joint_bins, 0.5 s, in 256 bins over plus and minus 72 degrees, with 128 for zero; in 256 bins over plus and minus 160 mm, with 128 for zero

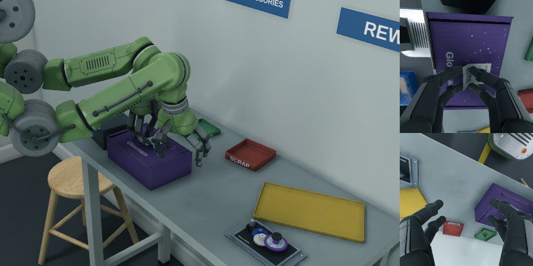R joints 22 -35 69 82 142 131 -2, 441 -299 950, 26 7 -96, -43 90 -4, 86, tips 18 -51 146, 18 51 147, -18 51 146, -18 -51 147. L joints -39 11 36 60 129 133 -10, 468 -108 898, 5 0 -100, 100 1 5, 8, tips 18 12 146, 18 -12 146, -18 -11 146, -18 12 146. Torso joints 760. Base. Camera -228 -1085 1581, 59 64 -48, 75 -66 5

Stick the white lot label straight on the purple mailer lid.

128 128 128 128 128 128 128 173 128 128 128 128 128 128 128 128 128 128 128 128 130 132 126 123 131 128 127 63 128 135 128 128 119 128 128 121 128 128 135 128 128 128 128 128
